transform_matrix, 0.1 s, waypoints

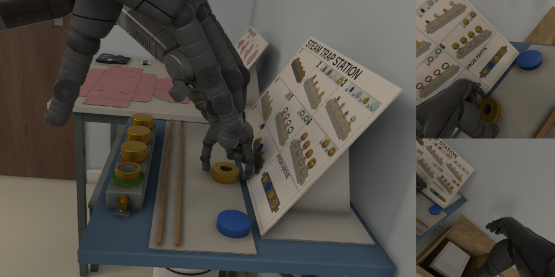R 473 -340 282, 0 0 -100, 100 0 0, 96, tips 15 -12 123, 21 106 124, 4 106 125, -13 107 122, -28 104 102. L 635 47 23, -1 0 -100, -92 38 1, 44, tips 15 -6 125, 15 -87 125, 6 -43 74, -10 -40 66, -22 -39 60. Base. Camera 478 -603 386, 15 90 -41, 99 -12 11
right matrix: 0.000 1.000 -0.003 0.473 1.000 0.000 0.001 -0.340 0.001 -0.003 -1.000 0.282; gripper: 0.096; thumb: 0.015 -0.012 0.123; index: 0.021 0.106 0.124; middle: 0.004 0.106 0.125; ring: -0.013 0.107 0.122; little: -0.028 0.104 0.102
left matrix: -0.381 -0.925 -0.005 0.635 -0.925 0.381 0.004 0.047 -0.002 0.007 -1.000 0.023; gripper: 0.044; thumb: 0.015 -0.006 0.125; index: 0.015 -0.087 0.125; middle: 0.006 -0.043 0.074; ring: -0.010 -0.040 0.066; little: -0.022 -0.039 0.060
base: 0.000 0.000 0.000

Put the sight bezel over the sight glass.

right matrix: 0.000 1.000 -0.001 0.473 1.000 0.000 0.000 -0.340 0.000 -0.001 -1.000 0.282
left matrix: -0.348 -0.937 0.002 0.635 -0.937 0.348 0.007 0.047 -0.007 0.001 -1.000 0.023; gripper: 0.034; thumb: 0.015 -0.012 0.125; index: 0.015 -0.078 0.125; little: -0.021 -0.039 0.060
